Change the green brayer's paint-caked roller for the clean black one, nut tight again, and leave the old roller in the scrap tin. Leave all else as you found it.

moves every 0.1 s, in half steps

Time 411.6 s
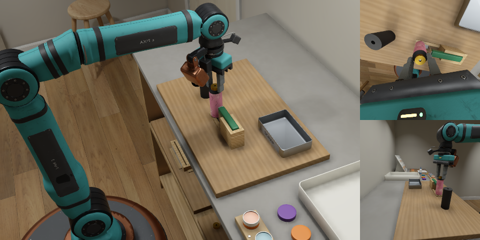C541 R508720545501600500570499429035

R496498499501500501465
hold
R499496499500500500500
hold
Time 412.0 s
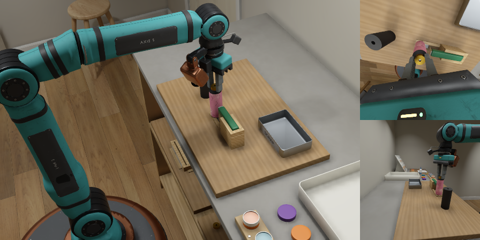C541 R508720545500600500570500428025

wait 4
R497496500
hold
hold
R497496500500454500500
R497496500500408500500
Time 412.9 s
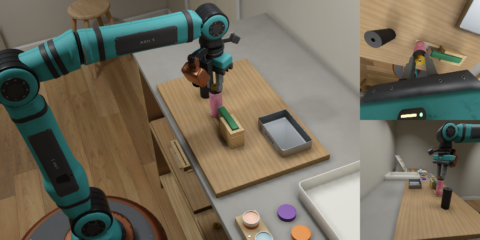C541 R508720545500600500580500439025

R499496499500376500500
R499496498500372500500
R497496499499370498500
R498496500500370498500
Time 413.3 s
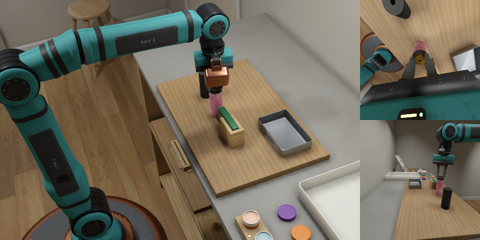C541 R508720545500600500599500516025

R498496500500370498500
R498496499500370500500
R498496499498370499500
R498496499498370499500
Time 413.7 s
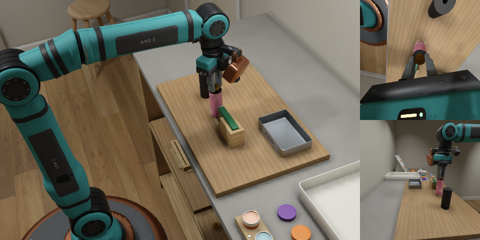C541 R508720545500600500556500583025

R497496500500370500500
R497496499500370500500
R498496499500370500500
R498496500500370500500
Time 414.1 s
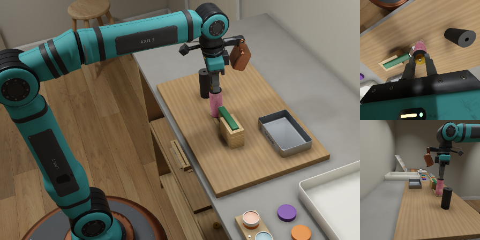C541 R508719545500600500478500598025

R498496500500370500500
R498496499500370500500
R498496499500370500500
R499496499500370500500
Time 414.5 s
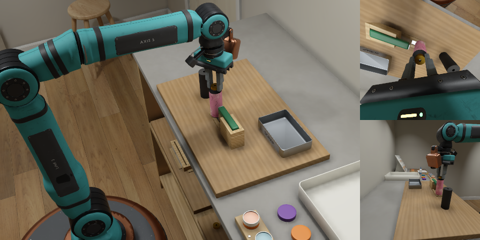C541 R508719545500600500414500551025

R497496500500370500500
R497496499498370501500
R498496498498370500500
R498496498500370500500
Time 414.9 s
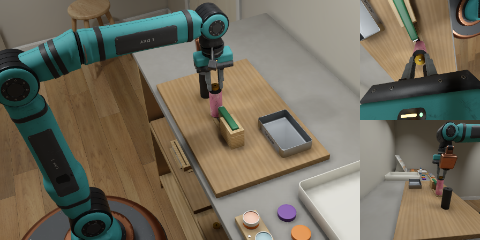C541 R508719545500600500404500472025

R498496500500370500500
R498496499500370500500
R498496499500370500500
R499496499499374501500
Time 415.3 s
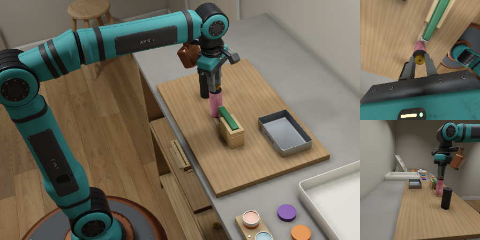C541 R508719545500600500455501411025

R497496499498402501500
R498496501498434501510
R498496500500468500500
hold
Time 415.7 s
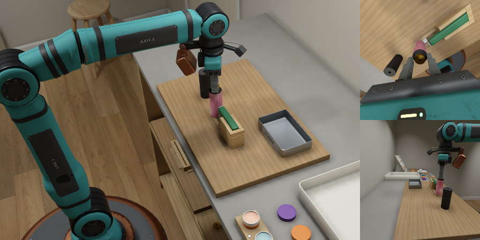C541 R508719545500600500493500400035

R498498498500498500500
R498498498500508500500
R498498498500546500500
R498498500500590500500
